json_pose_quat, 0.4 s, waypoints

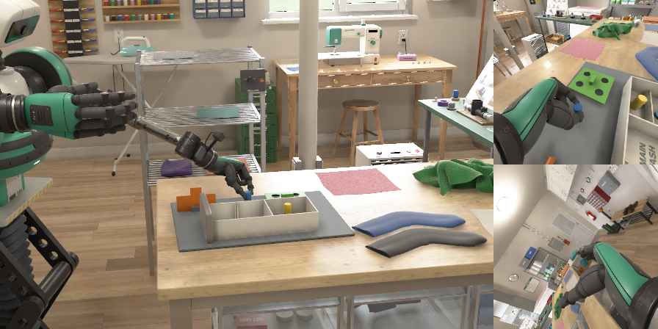R 393 -343 490, 67 74 7, 74 -67 -5, 96, tips 15 -12 123, 21 106 124, 4 106 125, -13 107 122, -28 104 102. L 549 352 50, 50 -28 -82, -49 -87 -1, 6, tips 15 -32 124, 16 -62 125, 7 -44 70, -10 -40 62, -21 -39 56. Base. Camera 735 -1391 713, -10 94 -31, 99 10 -2
{"right": {"position": [0.393, -0.343, 0.490], "rotation": [0.314, -0.632, -0.261, -0.659], "gripper": 0.096, "thumb": [0.015, -0.012, 0.123], "index": [0.021, 0.106, 0.124], "middle": [0.004, 0.106, 0.125], "ring": [-0.013, 0.107, 0.122], "little": [-0.028, 0.104, 0.102]}, "left": {"position": [0.549, 0.352, 0.050], "rotation": [0.074, 0.922, -0.243, 0.293], "gripper": 0.006, "thumb": [0.015, -0.032, 0.124], "index": [0.016, -0.062, 0.125], "middle": [0.007, -0.044, 0.070], "ring": [-0.010, -0.040, 0.062], "little": [-0.021, -0.039, 0.056]}, "base": [0.000, 0.000, 0.000]}

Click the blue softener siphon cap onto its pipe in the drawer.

{"left": {"position": [0.580, 0.317, 0.104], "rotation": [0.075, 0.921, -0.244, 0.293], "gripper": 0.000, "thumb": [0.017, -0.045, 0.119], "index": [0.017, -0.050, 0.121], "middle": [0.007, -0.044, 0.065], "ring": [-0.010, -0.041, 0.058], "little": [-0.021, -0.040, 0.052]}}
